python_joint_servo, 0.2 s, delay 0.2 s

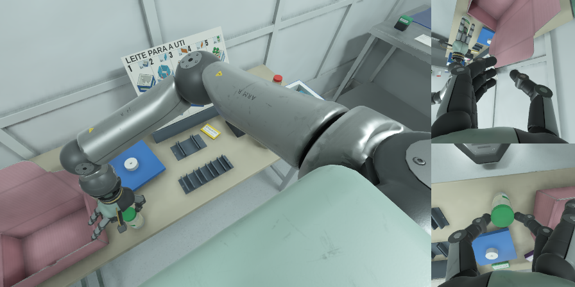R joints 81 -2 -110 85 -67 -7 88, 429 93 110, -1 6 -100, 2 100 6, 40, tips 0 -30 144, 23 101 130, 0 27 146, -23 101 131. L joints 91 102 -80 110 -63 32 -32, 460 443 412, 44 -56 -70, 79 62 0, 24, tips 0 21 145, 23 -20 147, 0 -20 147, -23 -20 147. Torso joints 920. Base. Camera 116 -34 785, 48 -30 -82, -53 -85 0
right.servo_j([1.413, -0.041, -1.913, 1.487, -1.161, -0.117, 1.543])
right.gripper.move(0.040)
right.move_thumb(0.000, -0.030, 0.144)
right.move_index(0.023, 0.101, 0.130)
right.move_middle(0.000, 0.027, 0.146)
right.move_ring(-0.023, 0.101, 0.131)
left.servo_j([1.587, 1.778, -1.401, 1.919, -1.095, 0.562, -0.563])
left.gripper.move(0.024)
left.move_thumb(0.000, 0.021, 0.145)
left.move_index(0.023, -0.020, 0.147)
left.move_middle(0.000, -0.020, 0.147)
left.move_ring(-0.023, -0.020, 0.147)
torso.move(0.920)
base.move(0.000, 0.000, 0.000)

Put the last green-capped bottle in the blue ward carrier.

right.servo_j([1.431, -0.035, -1.896, 1.507, -1.181, -0.108, 1.557])
right.gripper.move(0.022)
right.move_thumb(0.000, -0.018, 0.142)
right.move_index(0.023, 0.090, 0.139)
right.move_middle(0.000, 0.012, 0.142)
right.move_ring(-0.023, 0.090, 0.139)
left.servo_j([1.587, 1.779, -1.401, 1.920, -1.095, 0.562, -0.563])
left.gripper.move(0.023)
left.move_thumb(0.000, 0.022, 0.145)
left.move_middle(0.000, -0.020, 0.146)
